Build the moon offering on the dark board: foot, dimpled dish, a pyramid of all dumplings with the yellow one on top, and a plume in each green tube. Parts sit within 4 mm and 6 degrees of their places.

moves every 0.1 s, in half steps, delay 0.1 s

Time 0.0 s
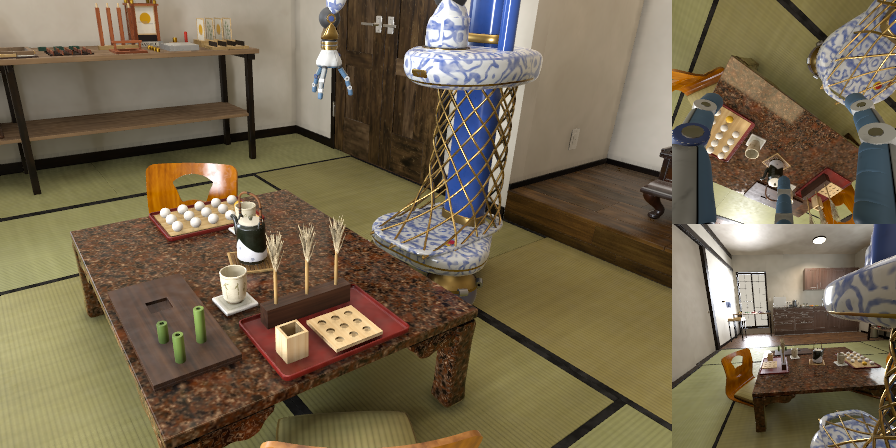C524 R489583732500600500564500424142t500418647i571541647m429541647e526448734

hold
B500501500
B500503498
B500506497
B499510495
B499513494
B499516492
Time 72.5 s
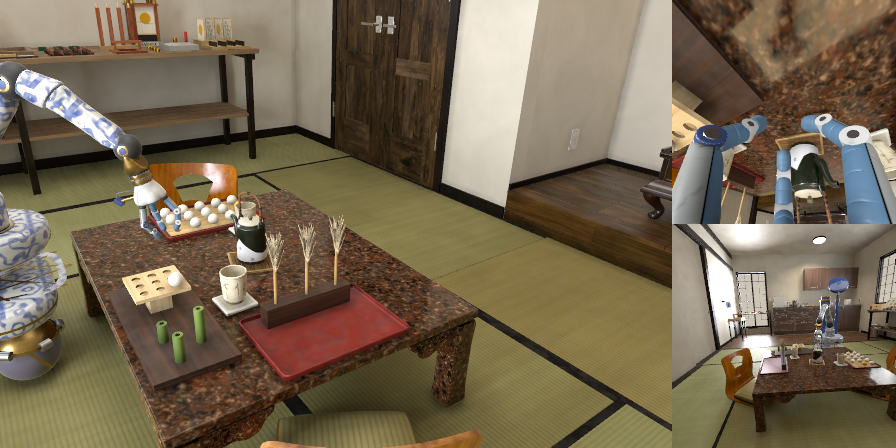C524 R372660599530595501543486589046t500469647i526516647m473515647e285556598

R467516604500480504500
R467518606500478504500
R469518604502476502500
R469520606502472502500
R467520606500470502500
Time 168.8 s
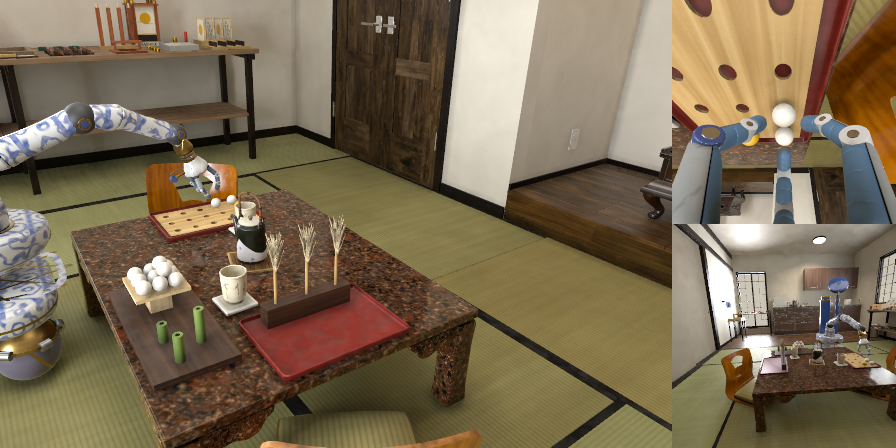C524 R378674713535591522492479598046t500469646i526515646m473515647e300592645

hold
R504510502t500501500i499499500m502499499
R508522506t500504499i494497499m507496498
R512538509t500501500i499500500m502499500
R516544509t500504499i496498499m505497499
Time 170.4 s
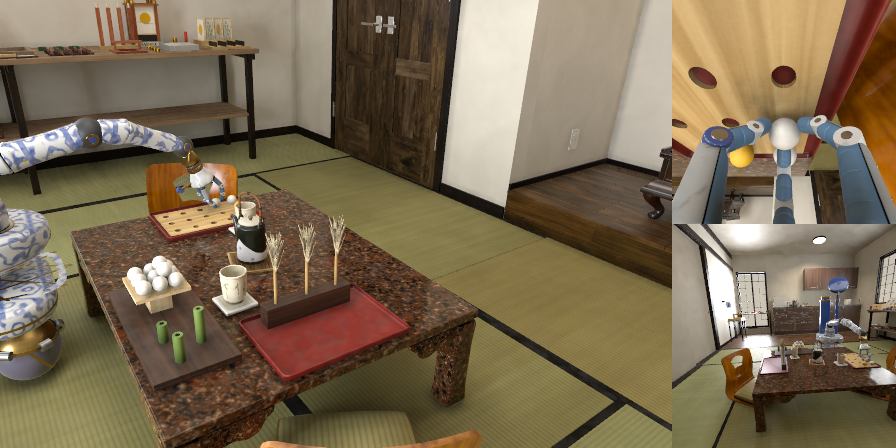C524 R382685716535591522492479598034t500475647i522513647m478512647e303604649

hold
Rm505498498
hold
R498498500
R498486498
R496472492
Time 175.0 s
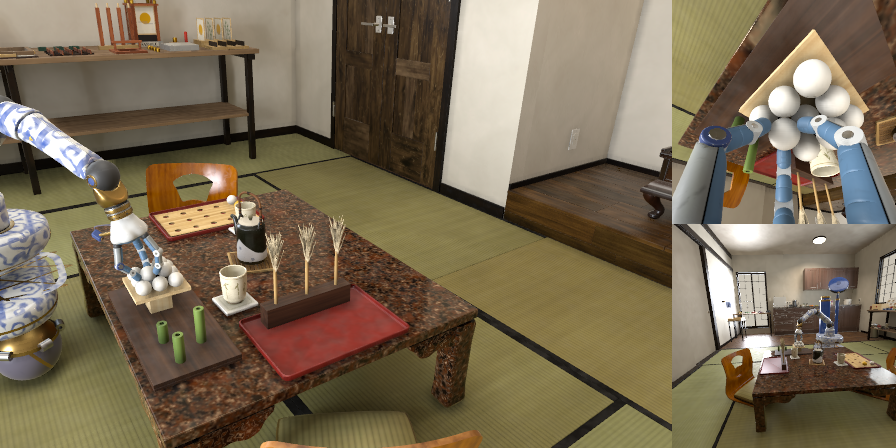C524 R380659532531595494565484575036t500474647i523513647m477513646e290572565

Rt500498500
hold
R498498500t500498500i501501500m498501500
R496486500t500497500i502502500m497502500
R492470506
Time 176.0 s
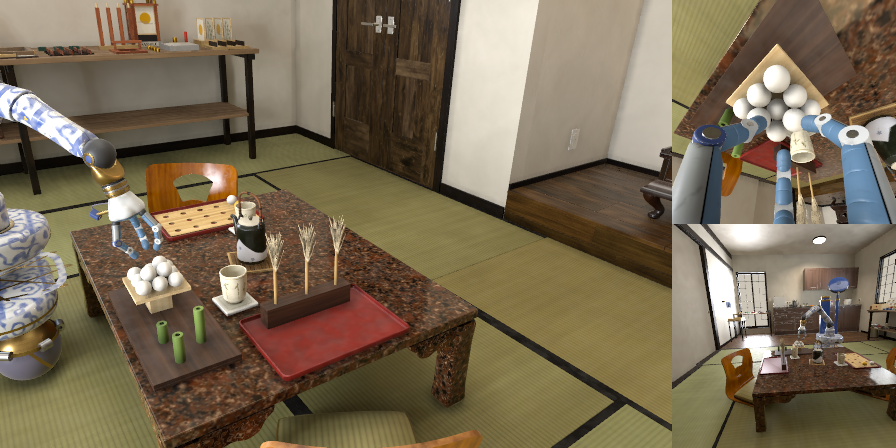C524 R377648549534594496559482578046t500469647i527515647m473515646e283561573

R500496610502486494500
R502502610502486494500
R502506610502488496500
R504510610502488496500
R506512610502488494500
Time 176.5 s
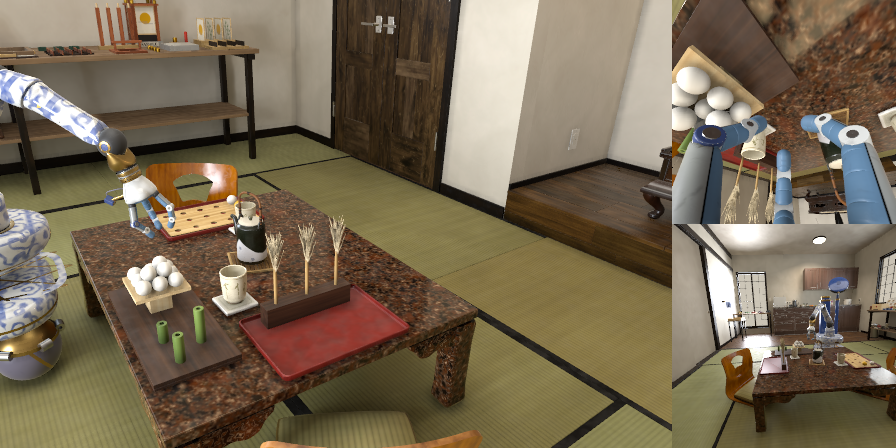C524 R377649579539592501549479585046t500469647i527515647m473515646e280555584

R506516610502488494500
R506516610502488494500
R506518610504488494500
R508518610502488494500
R508520608502486494500
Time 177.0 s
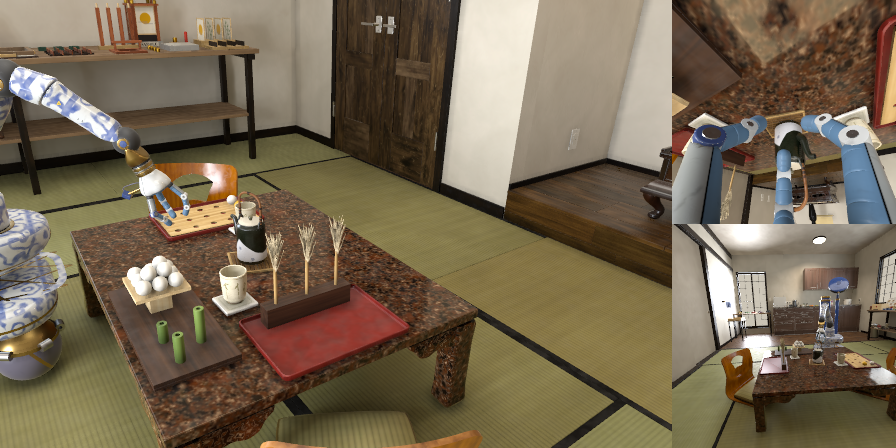C524 R379653609543590506538475589046t500469647i527515647m473515646e283555595

R508522608502486494500
R507524606502486494500
R510522608502484492500
R507522606504484492500
R508524608504484492500
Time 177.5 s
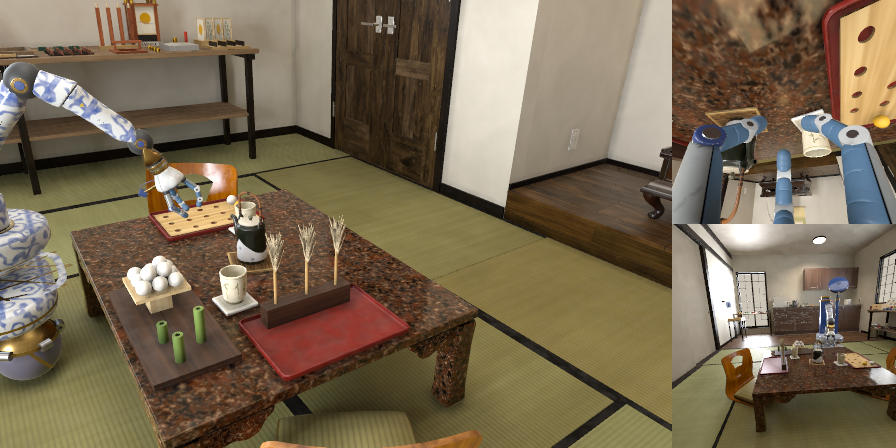C524 R381659635547587513525473593046t500469647i527515647m473515646e288558605

R508524608502484492500
R509522606502484492500
R509520606502484492500
R508522608502484492500
R508520608504484492500
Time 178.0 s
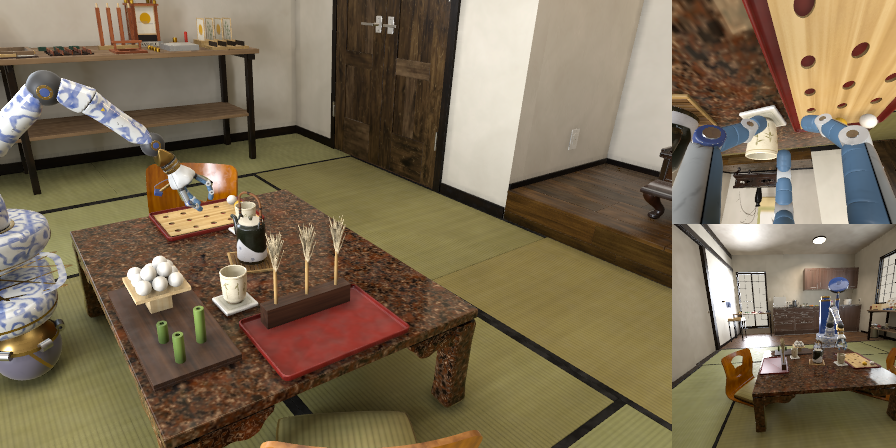C524 R384666668551583522507470595046t500469647i527515647m473515646e294567622

R508520608504484492500
R507518606502484492500
R507518606502486492500
R507518606502488492500
R510520608502488492500
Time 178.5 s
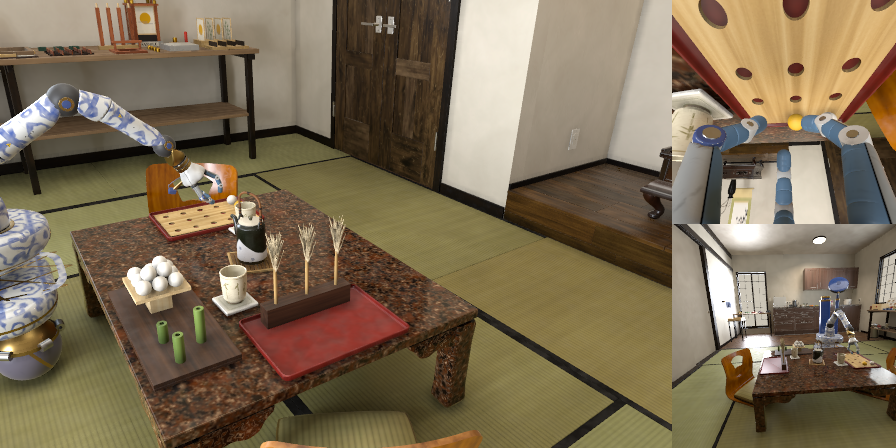C524 R386671698552580530492469595046t500469647i527515647m473515646e297579638

R509520602502490494500
R511518592502494496500
R507514568
R506510542
R503502520
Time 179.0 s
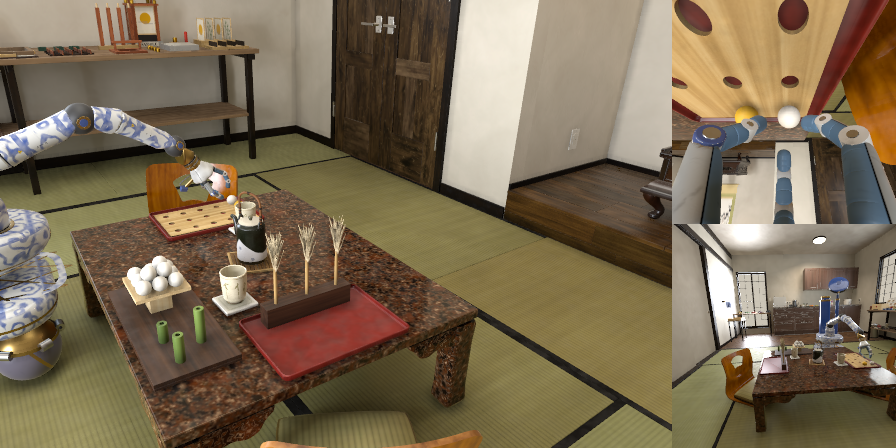C524 R388675719553578533486469594046t500469647i527515647m473515646e299594649

hold
hold
hold
hold
R508510504t500502500i498499500m502499500
R514520509500498500500t500503499i495497498m504498499
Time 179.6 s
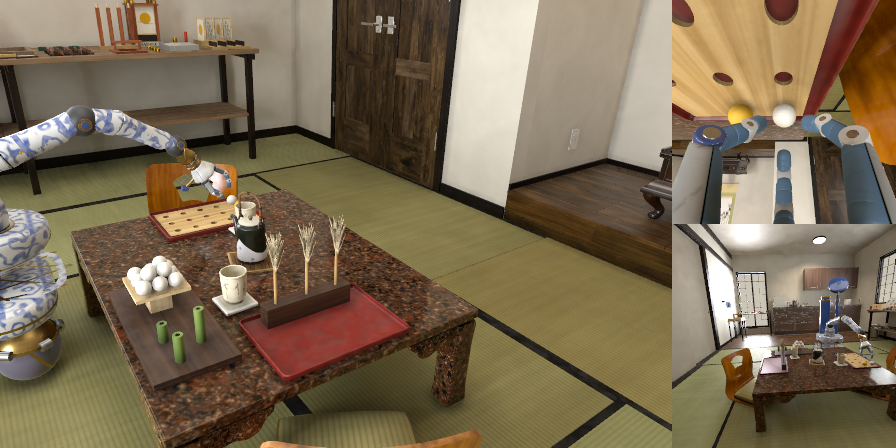C524 R389676721553578534486469594045t500470647i526515647m473515646e300596650

R523532515t500501500i499499500m502499500
R527536517
R525536515
R519524511
R508512506
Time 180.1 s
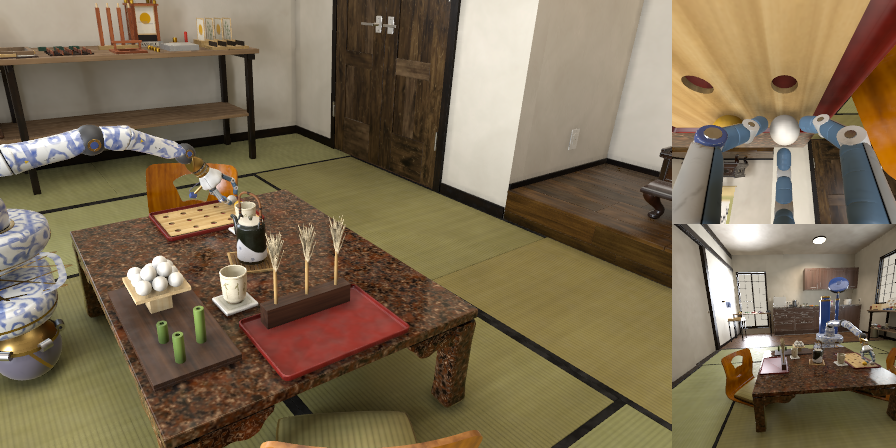C524 R395685724552578534486469594042t500471647i525514647m475514646e303613652

hold
hold
Rt500502500i497499500m502499500
Rt500504500i495498500m504498500
Rt500504500i495497500m504498500
Rt500504500i496498500m504498500
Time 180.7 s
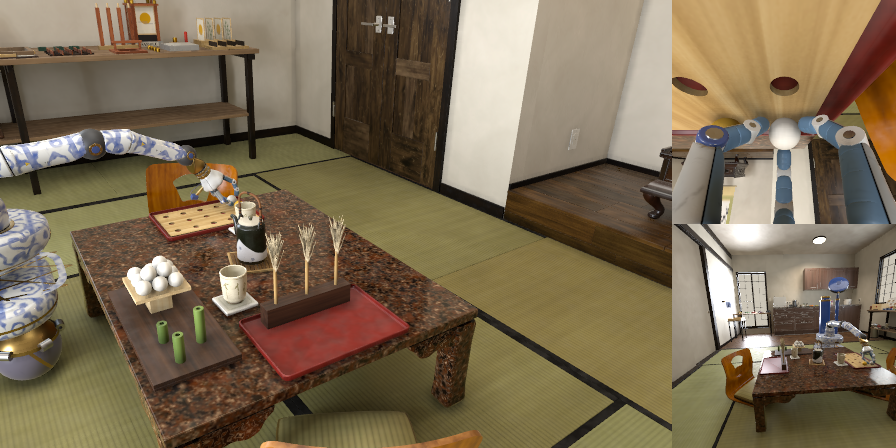C524 R395685724553578534486469594036t500474646i522513647m477513646e303614652

Rt500501499i497498498m503499499
Rt500504499i494496497m505497498
hold
R500500500t500504499i494497498
hold
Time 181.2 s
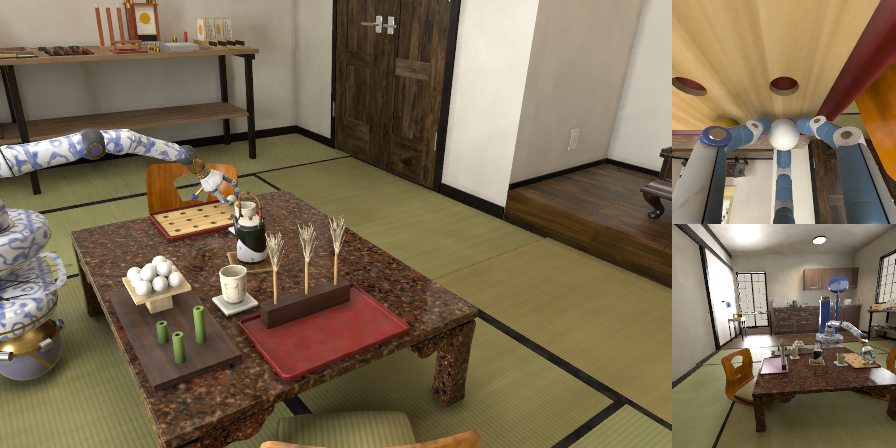C524 R395685724553578534486468594034t500475647i521512647m478512647e303614652

hold
R496486498
R491472490
R486456467500502500500
R483450441500506502500
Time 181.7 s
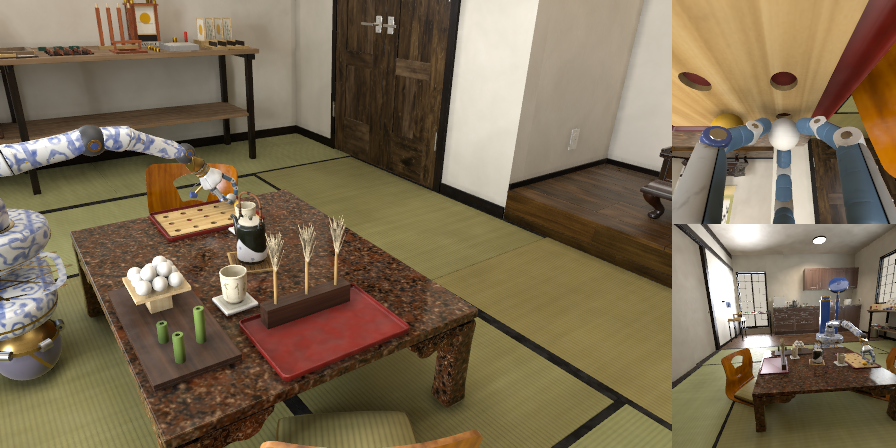C524 R394681723553578534486468594034t500475647i521512647m478512647e302604650

R484450421500508504500
R483462407498508506500
R485466399498510506500
R487470399498512508500
R487474397498512508500
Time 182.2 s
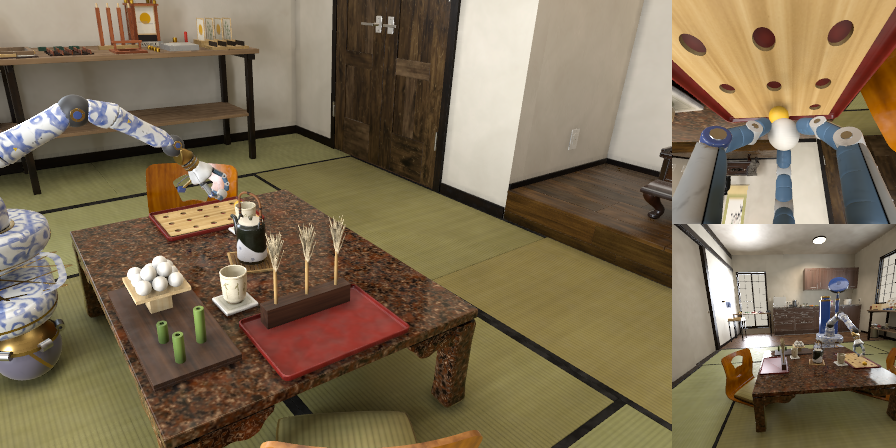C524 R390670699553579530494468595034t500475647i521512647m478512647e298580637

R487478395496512508500
R489478396496512506500
R489478396498512506500
R487480399498512508500
R485480397498514508500
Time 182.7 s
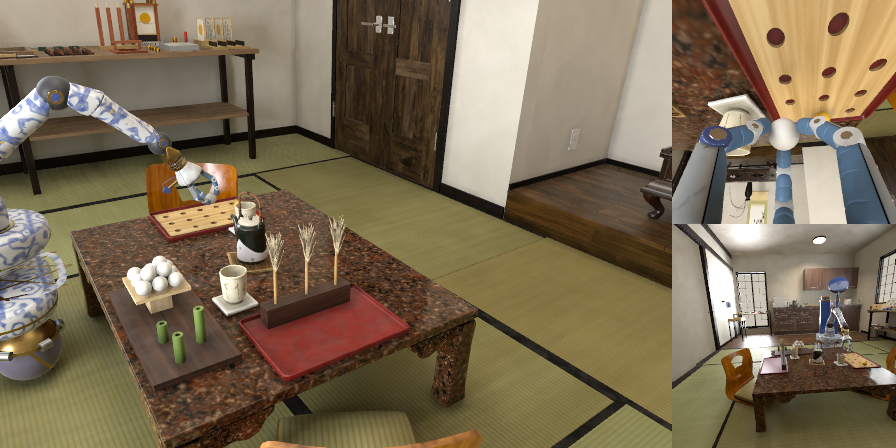C524 R386664671552582523507469595034t500475647i521512647m478512647e294567622

R485478395498516508500
R485476397499516510500
R485476399497518510500
R483476399497518510500
R481476399499518510500
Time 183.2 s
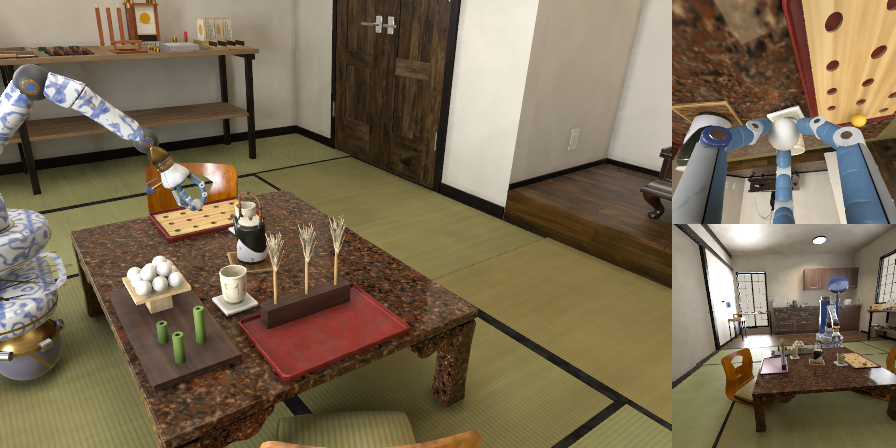C524 R381658642548587514523472593034t500475647i521512647m478512647e287558608

R483476399499518510500
R485480399497518510500
R485480395496516508500
R487482395498516508500
R489484396498514506500
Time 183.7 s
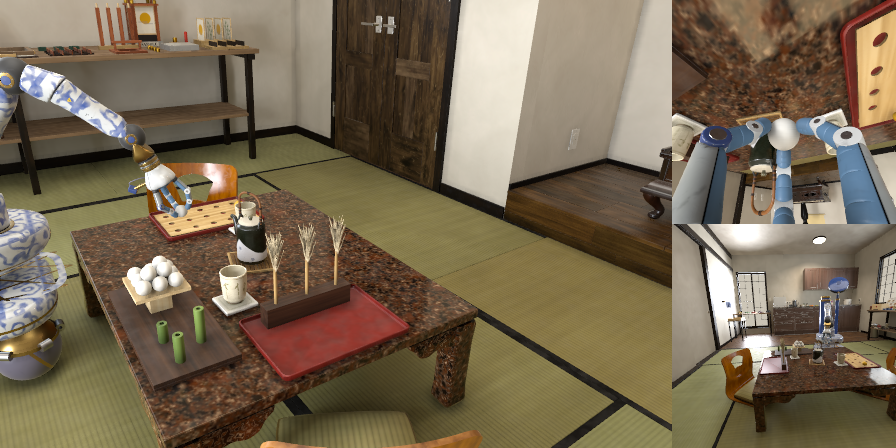C524 R376652614543590506540476588034t500475647i521512647m478512647e281553598

R491486394498512506500i496497498
R491488394498512506500
R493492394498512506500
R493494396498512506500
R495496394498512506500
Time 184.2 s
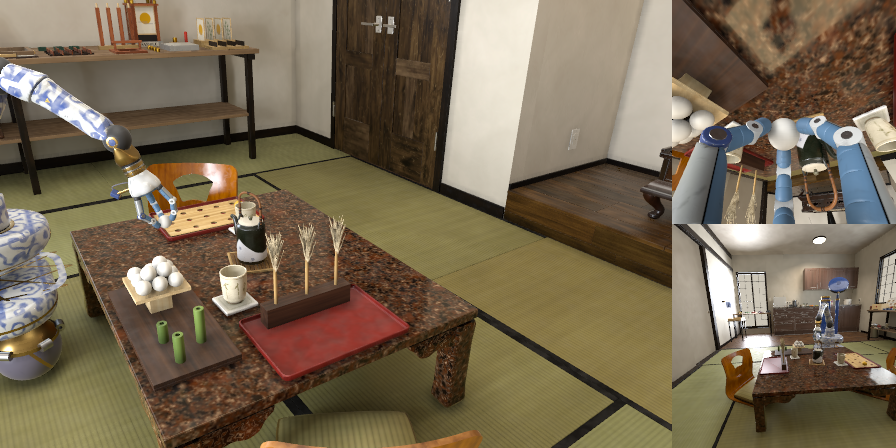C524 R374650585538593500551479583034t500475647i521512646m478512647e279553588

R495498394498510506500e502512456
R497502394498510504500
R498504392498512504500
R501512394498510504500
R503520400498510504500
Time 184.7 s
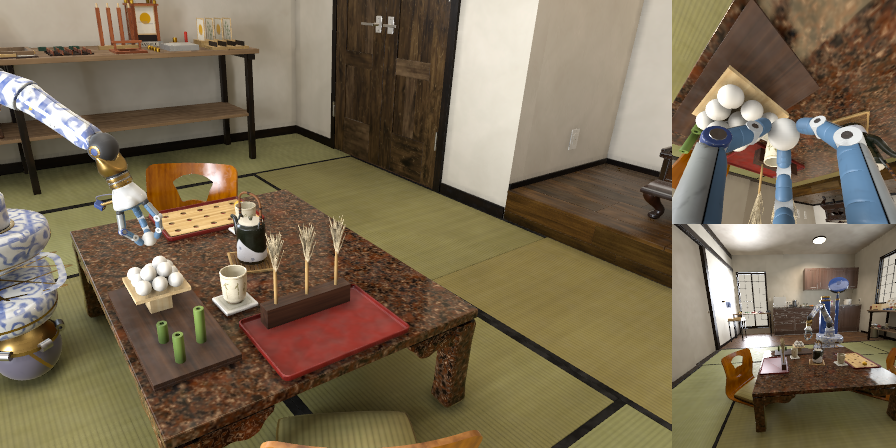C524 R372650556533594496561482578034t500475647i521512646m478512647e281558576

R506528426
R508534452498504502500
R509530476
R510524491i497498499m504498498
R506514500t500501500i499499500m501499500
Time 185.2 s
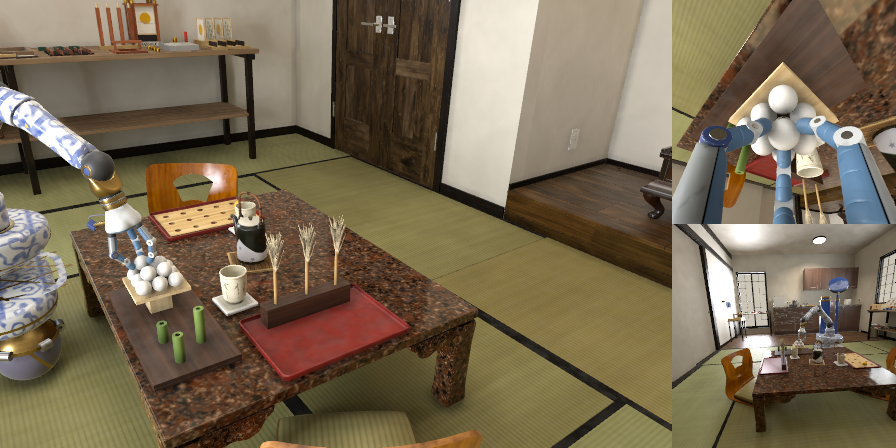C524 R374658541530595494564484575034t500475647i521512646m478512647e286565570

Rt500499500i501500500m499500500
Rt500498500i501501500m499501500
Rt500498500i502501500m498501500
Rt500498500i502501500m498501500
R500500500t500498500m498501500
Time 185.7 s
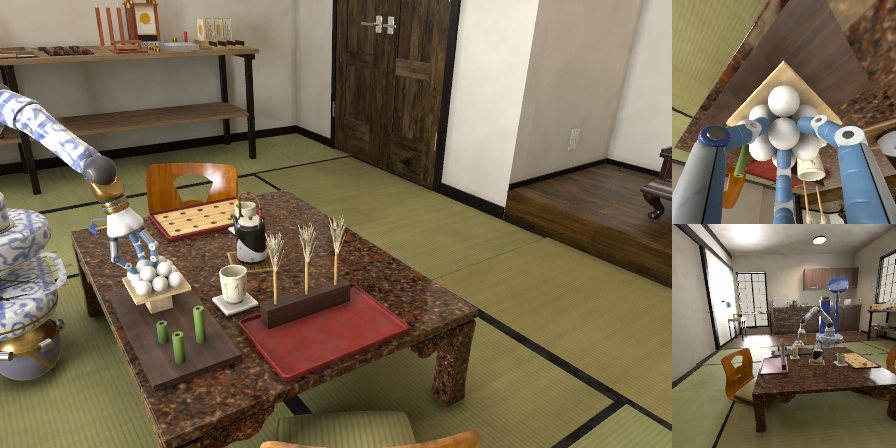C524 R375659541530595494564485575038t500473647i523513647m476513647e287565570

R498498500i501501500
R496486500
R492474504t500498500i502501500m498501500
R491464522500498500500i502501500
R492460546502496498500
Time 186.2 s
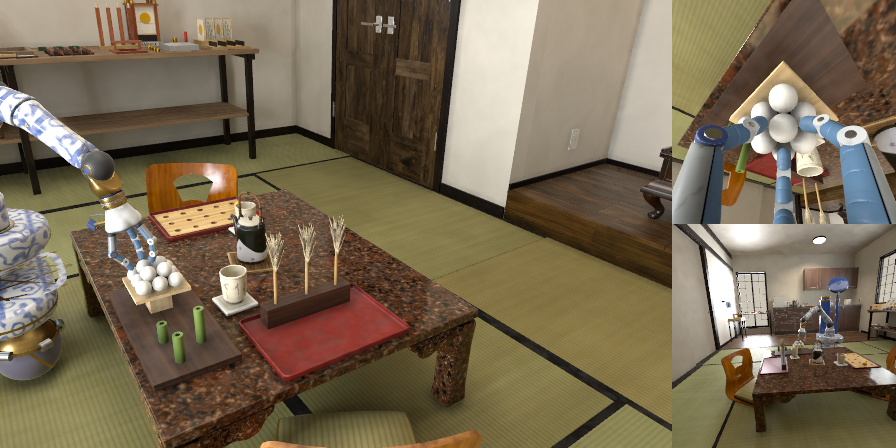C524 R373654543531595494564484575044t500470647i526515647m474515647e284562572

R498466574502492496500
R501480594500490496500
R505490602500488496500
R509494606502488494500
R511500606502488496500
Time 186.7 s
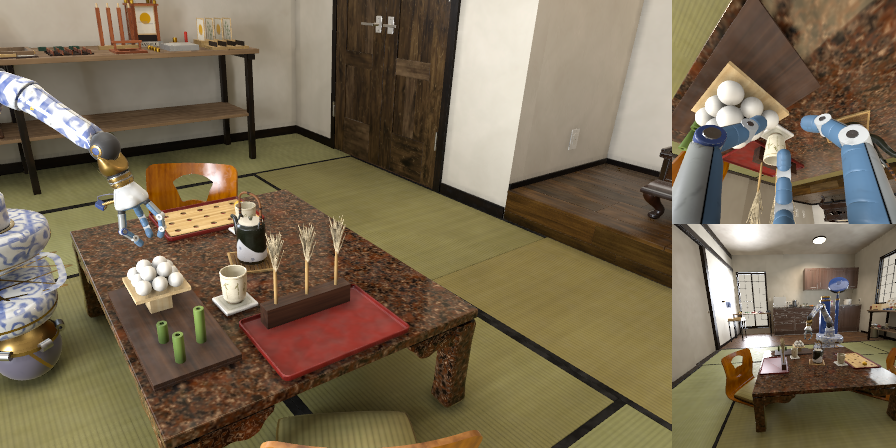C524 R374649568535593497556481581045t500469647i527515647m473515647e280555582

R511504604502488496500
R513508605502488494500
R511510604502490494500
R513512603502490496500
R515514603502488496500
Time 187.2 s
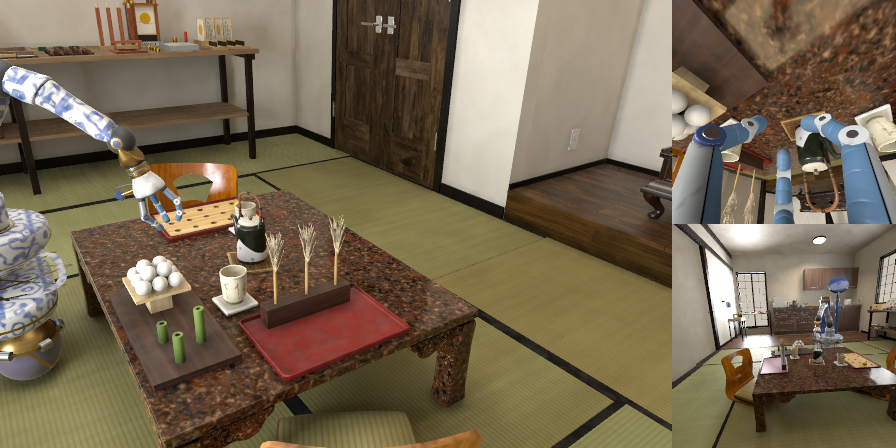C524 R378651596540592502546478586045t500469647i527515647m473515647e282555592

R515516601502486494500
R515518601502486494500
R517522601502486494500
R517524603504484492500
R517526599504484492500
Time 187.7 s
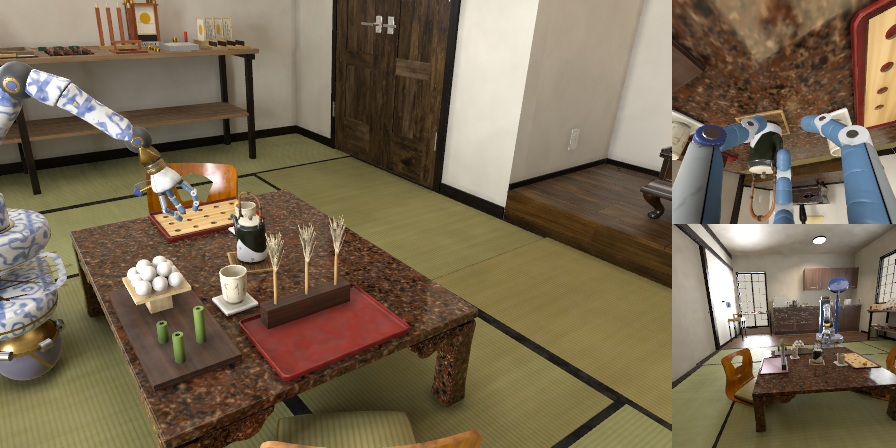C524 R382657624544589509533475591045t500469647i527515647m473515647e288558602

R519526599502482492500
R519528599501480490500
R519528599503480490500
R519528599503480490500
R519526599501480490500
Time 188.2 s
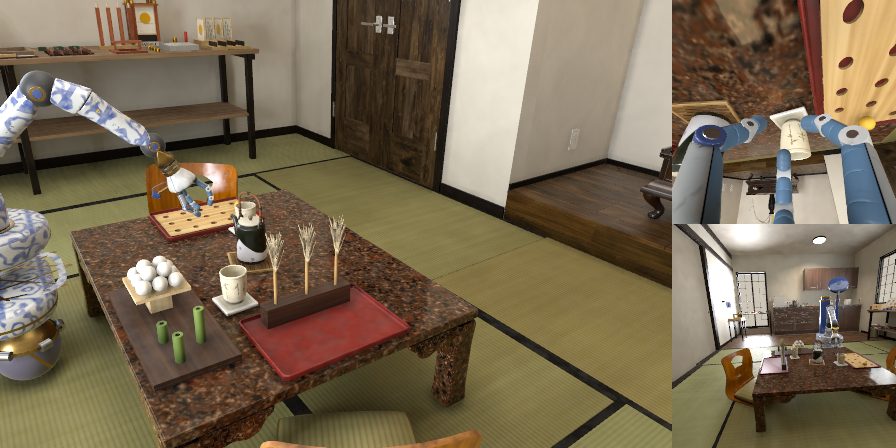C524 R388664652549585519514471595045t500469647i527515647m473515647e296566613

R517524599501480490500
R517522601503482490500
R519520601504482492500
R519518601502484492500
R517518601502484492500
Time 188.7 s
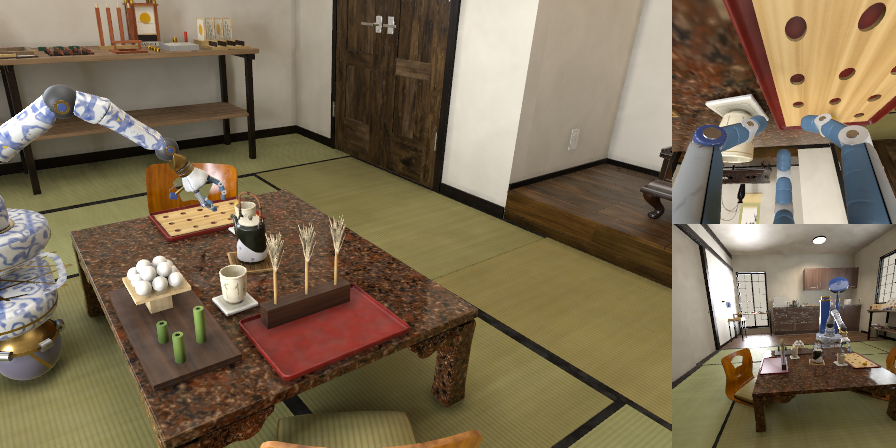C524 R393670679551581528496470595045t500469647i527515647m473515647e302578625

R517518601502486492500
R519518593502490494500
R518516585502494496500
R513512565
R508508540502498498500
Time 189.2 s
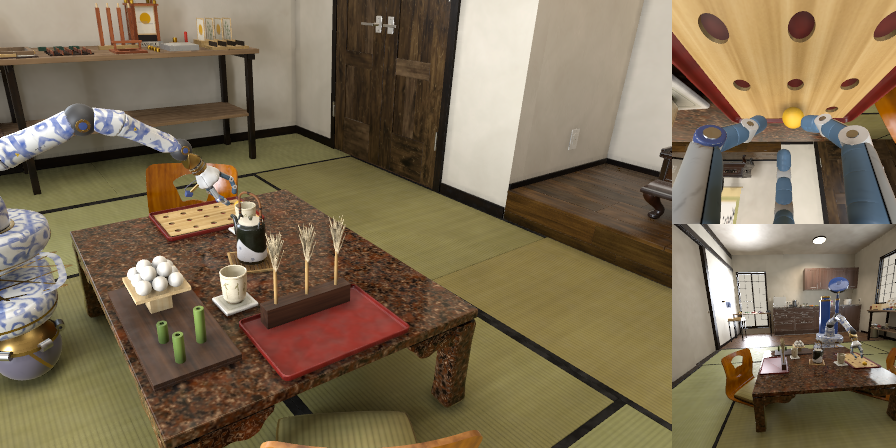C524 R398675703551579533487469594045t500469647i527515647m473515647e306593638

R505502518
hold
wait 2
R500500498
R502502500t500501500i499500500m501500500
R508510504t500505498i495497498m505497498
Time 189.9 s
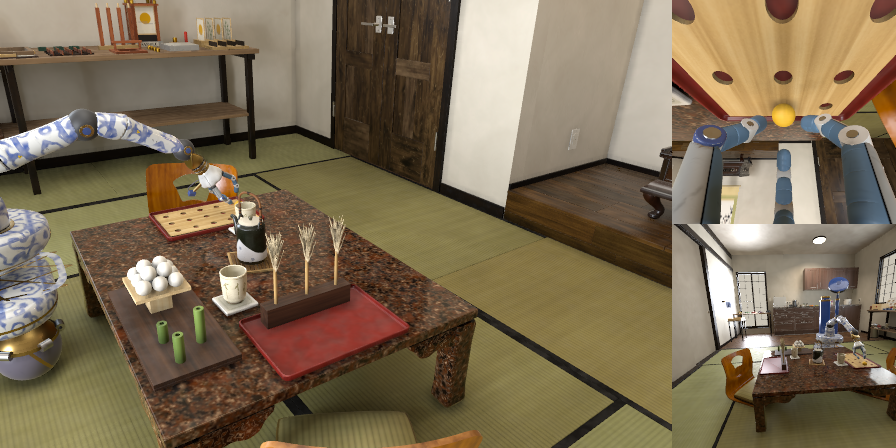C524 R398675706552579534486469594045t500469647i527515647m473515647e306596639

R514520509t500501500i499499500m501500500
R521532515
R527540517t500499501m499501501
R525534515
R516526509
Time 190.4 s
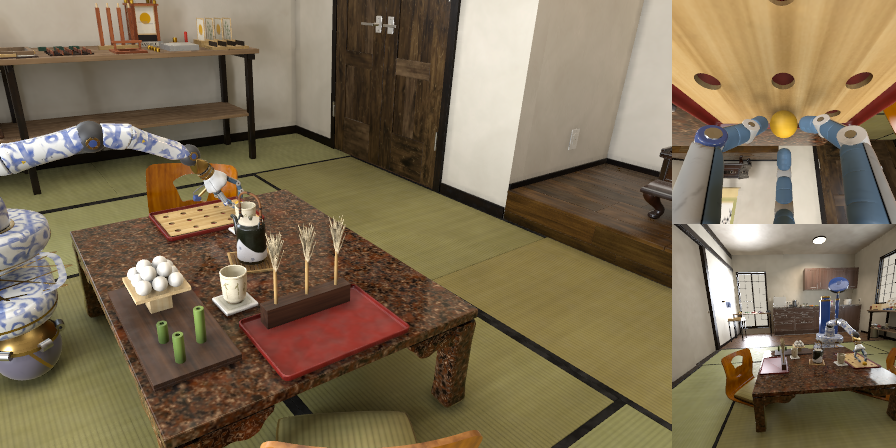C524 R403683709551579534486469594042t500471647i525514647m475515647e309611642

R508514506
hold
Rt500499500
Rt500502500i497499500m503498500
Rt500505500i495498500m505497500
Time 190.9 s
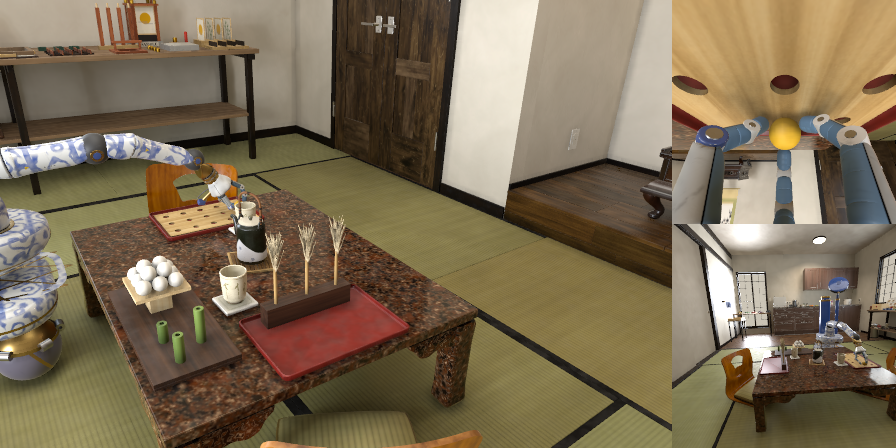C524 R405685710552579534486469594041t500472646i525514647m475515647e309615643

Ri495497500
R500500500t500499500i499499499m501499499
Rt500502499i495497498m505497498
Rt500503498i494496497m506497497
Rt500504499
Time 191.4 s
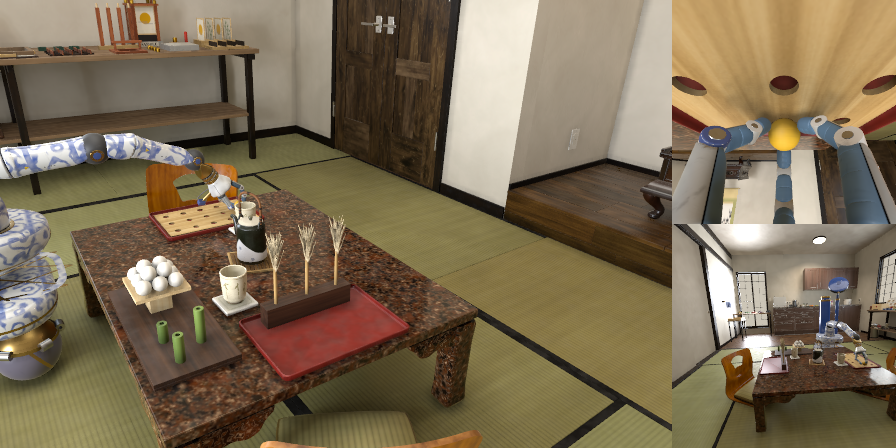C524 R405685710552579534486469594035t500475646i522513647m478513646e309615643

Rm505497498
Rt500503499i496498498m503498499
Ri496498499
hold
R500496500
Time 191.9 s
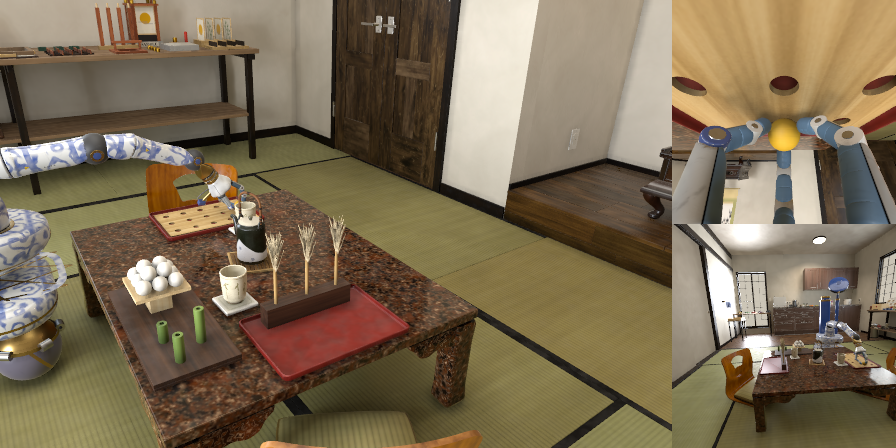C524 R405685710552579534486469594034t500475646i522513646m478512646e309615643

R496486498
R491472490500502500500
R486458467
R481448443500504502500
R480450419498508504500
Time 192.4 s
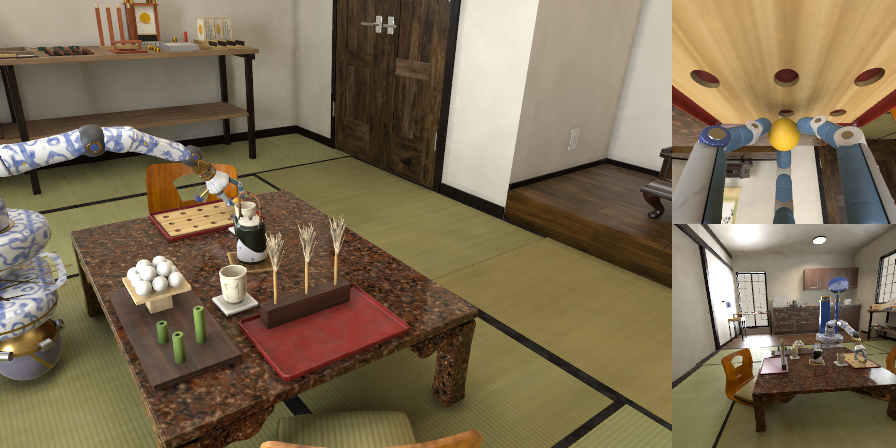C524 R403678705552578533487469594034t500475646i522513647m478512646e308599638

R481460407498510506500i495497498m504498499
R483466401498512508500t500504499
R483468399498512508500i494496498m505497499
R483472399498512508500m505497498
R483474397498512508500
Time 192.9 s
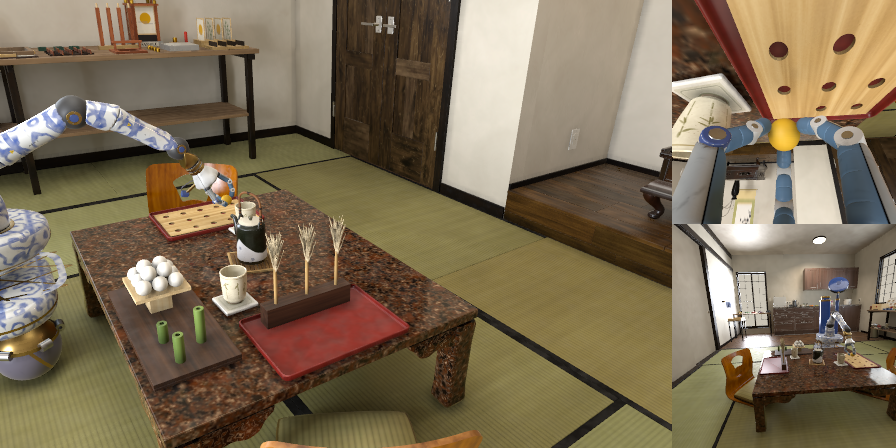C524 R398668679552581527498469595034t500475646i522512647m478512647e303579623

R483474399498514506500
R485472399498514506500
R485472397496514508500
R485472399497516510500
R483468399499518510500
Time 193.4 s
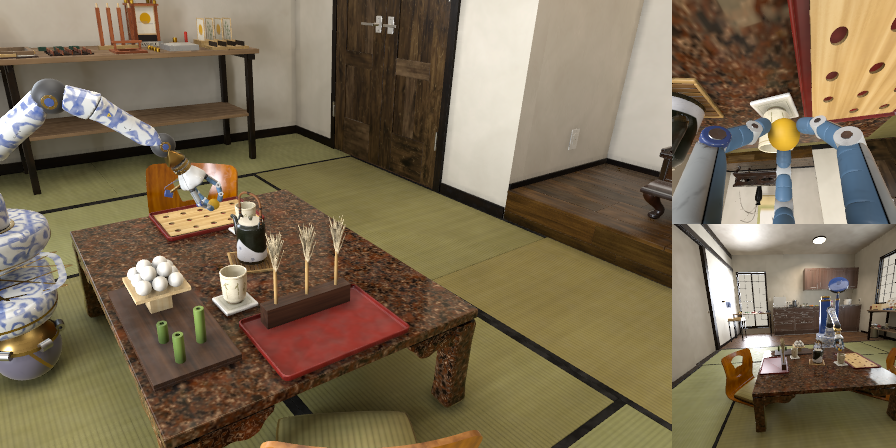C524 R393661651550585520512471595034t500475646i522512647m479512646e297567610

R483466399499520510500
R483464401497522510500
R483464403497522510500
R485468401499520510500
R485470397499518510500
